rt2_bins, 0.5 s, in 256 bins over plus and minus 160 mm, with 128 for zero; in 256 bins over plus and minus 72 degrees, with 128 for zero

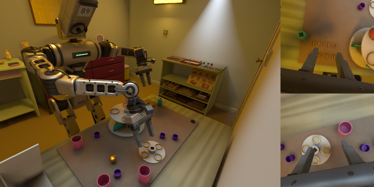R 674 -105 138, 44 -3 -90, -6 -100 0, 66. L 428 249 192, 42 -7 -91, -15 -99 0, 42. Base. Camera 883 -454 547, -52 72 -46, 79 61 6

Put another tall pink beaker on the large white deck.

0 161 80 103 127 114 128 103 128 128 128 128 128 128 158 128 128 128
